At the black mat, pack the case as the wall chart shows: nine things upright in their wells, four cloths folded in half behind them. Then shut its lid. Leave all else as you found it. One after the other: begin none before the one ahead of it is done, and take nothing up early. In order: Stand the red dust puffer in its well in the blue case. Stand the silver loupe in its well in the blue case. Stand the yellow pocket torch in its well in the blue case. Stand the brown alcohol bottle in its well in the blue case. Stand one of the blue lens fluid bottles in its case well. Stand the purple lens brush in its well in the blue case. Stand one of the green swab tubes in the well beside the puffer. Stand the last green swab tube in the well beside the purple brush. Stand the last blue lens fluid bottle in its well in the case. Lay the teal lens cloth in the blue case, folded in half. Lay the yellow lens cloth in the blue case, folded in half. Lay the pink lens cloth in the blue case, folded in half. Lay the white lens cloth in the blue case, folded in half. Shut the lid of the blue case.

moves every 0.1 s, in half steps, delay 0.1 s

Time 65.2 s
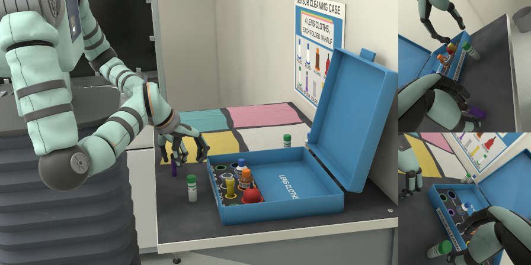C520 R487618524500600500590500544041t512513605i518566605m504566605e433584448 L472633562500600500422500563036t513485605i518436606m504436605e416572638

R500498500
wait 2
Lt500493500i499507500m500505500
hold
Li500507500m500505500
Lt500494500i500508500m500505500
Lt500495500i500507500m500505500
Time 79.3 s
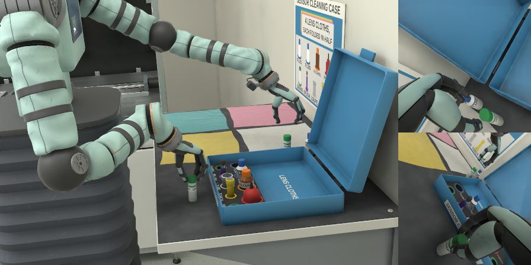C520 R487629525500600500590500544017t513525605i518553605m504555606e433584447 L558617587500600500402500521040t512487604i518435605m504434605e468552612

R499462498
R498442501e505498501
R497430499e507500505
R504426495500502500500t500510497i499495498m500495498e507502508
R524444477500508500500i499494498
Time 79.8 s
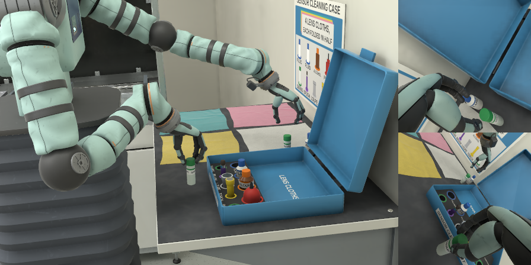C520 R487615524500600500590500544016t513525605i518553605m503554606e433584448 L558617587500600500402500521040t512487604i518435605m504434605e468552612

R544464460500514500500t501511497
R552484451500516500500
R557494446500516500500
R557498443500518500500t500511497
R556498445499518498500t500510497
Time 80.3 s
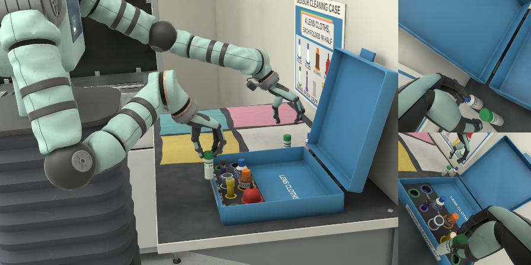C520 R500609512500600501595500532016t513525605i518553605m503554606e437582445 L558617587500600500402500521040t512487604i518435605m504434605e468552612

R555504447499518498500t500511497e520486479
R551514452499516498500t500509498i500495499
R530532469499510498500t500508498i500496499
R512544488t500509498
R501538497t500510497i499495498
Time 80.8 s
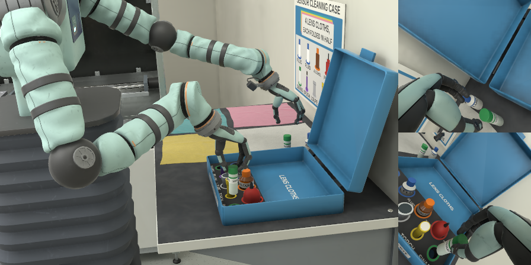C520 R513615501500600500598500519016t513525605i518553605m503554606e440579441 L558617586500600500402500521040t512487604i518435605m504434605e468552612

R497524499t500511497
Rt500509497
Rt500508498i500497499
hold
hold
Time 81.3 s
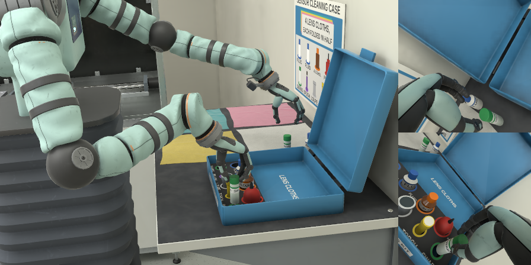C520 R513619500501600500598499519016t513525605i518553605m503554606e439580441 L558617587500600500402500521040t512487604i518435605m504434605e468552612

R497500502t500508498
R495504503497500499500
R495506503494500497500
R494510506493500495500
R496512505
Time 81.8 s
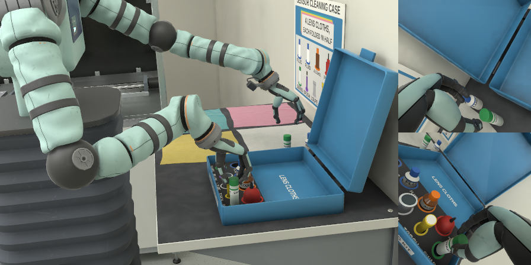C520 R512621501502600497598499519016t513525605i518553605m503554606e439580442 L558617586500600500402500521040t512487604i518435605m504434605e468552612

R498512501
R497514499
R497514499
R497512499
R498512501
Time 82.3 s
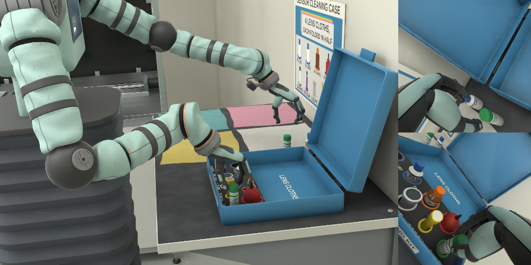C520 R512626501503600496598498519016t513525605i518553605m503554606e438581443 L558617586500600500402500521040t512487604i518435605m504434605e468552612

R498508501
R498504501
hold
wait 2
Rt500504499i500498500m500498499
Rt499500500i500499500m500499500
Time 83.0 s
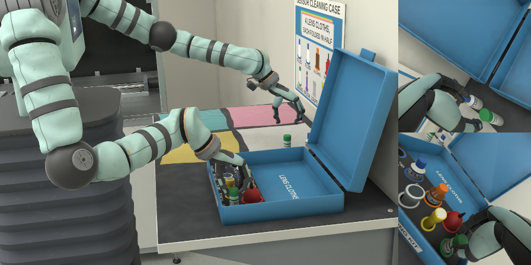C520 R512628501503600496598498519016t513525605i518553605m503554606e438581443 L558617586500600500402500521040t512487604i518435605m504434605e468552612

Rt500499500i500501500m500501500
Rt500498500i500502500m500502500
Rt500498500i500503500m500503500
Rt500497500i500503500m500503500
Rt500492500i500509500m500508500
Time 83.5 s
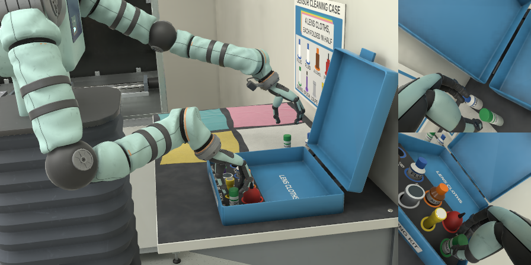C520 R512628501503600496598498519021t513523605i518555605m503556606e438581443 L558617586500600500402500521040t512487604i518435605m504434605e468552612

Ri500507500m500507499
hold
Ri499502500m501501499
hold
hold
hold
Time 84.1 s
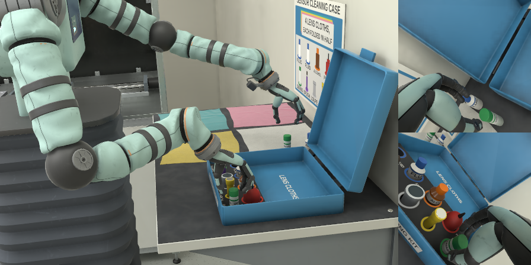C520 R512628501503600496598498519036t512515605i517563605m504564605e438581443 L558617586500600500402500521040t512487604i518435605m504434605e468552612

hold
R497490499
R497480499
R500468500
R498454501e509496495
R495446499500496500500e509492488
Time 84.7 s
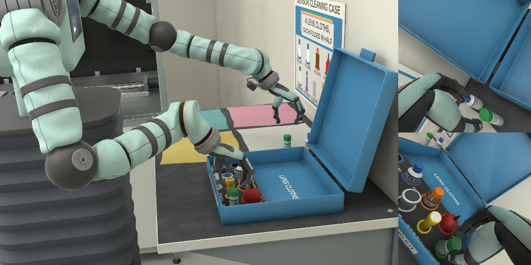C520 R512623501503600496598498519036t512515605i517563605m504563605e438581443 L558617586500600500402500521040t512487604i518435605m504434605e468552612

R493446492500492500500e508490482
R492454491501482502500
R491464492502474503500
R491470492505474504500
R492474491504478502500
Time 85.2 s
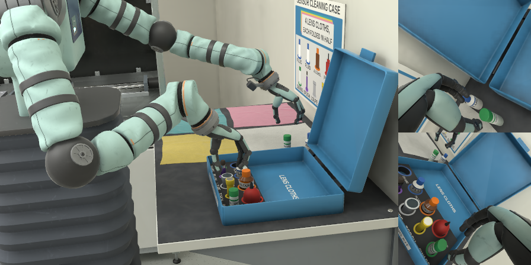C520 R510611499502600498594499534036t512515605i517563605m504563605e441577436 L558617586500600500402500521040t512487604i518435605m504434605e468552612

R493482492501484502500
R495488496501490502500
hold
R497496499
hold
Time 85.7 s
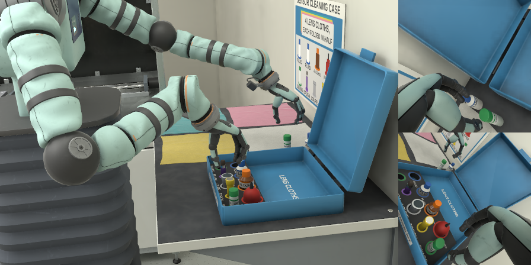C520 R510608498501600500590500544036t512515605i517563605m504563605e443573430 L558617586500600500402500521040t512487604i518435605m504434605e468552612

hold
hold
hold
R497498502
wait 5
Re505504497 Le503502505
Re507510496 Le503506510
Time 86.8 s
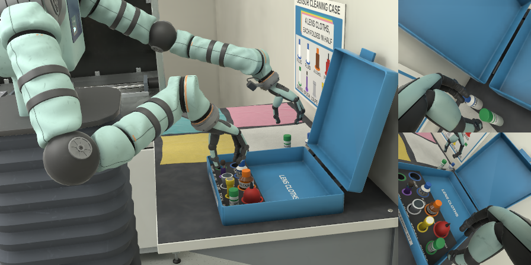C520 R509608498500600500590500544036t512515605i517563605m504563605e442573430 L558617586500600500402500521040t512487604i518435605m504434605e468552612

R498496501e508514498 L498496501e502512511
Re510516497 Le500516512
R498494501e510518497 Le501518513
Re512522497 Le499522514
Re514524496 L497494499e500522516
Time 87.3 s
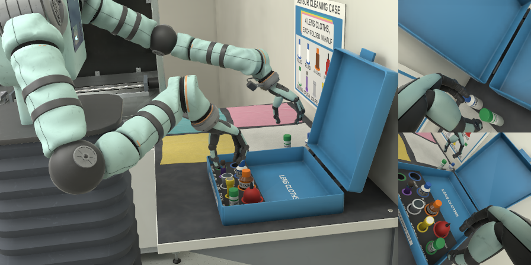C520 R509608498501600500590500544036t512515605i517563605m504563605e444576429 L558617587500600500402500521040t512487604i518435605m504434605e468556615

Re517528497 Le501524518
Re519528496 Le503526517
R498494501e521530497 L498494501e503528517
Re521530497 L498492501e506528518
Re524530498 Le505528516
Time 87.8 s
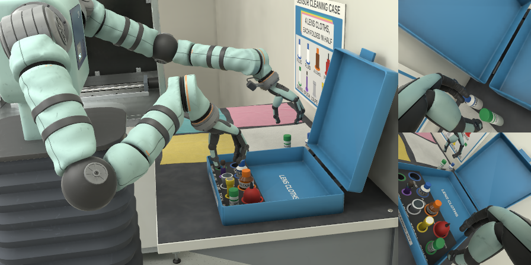C520 R509608498501600500590500544036t512515605i517563605m504563605e449584428 L558616586500600500402500521040t512487604i518435605m504434605e468563620

Re526528497 Le506526515
Re526526497 Le506526515
Re528524496 Le508526514
Re529524497 Le508526514
Re530524496 Le510526513
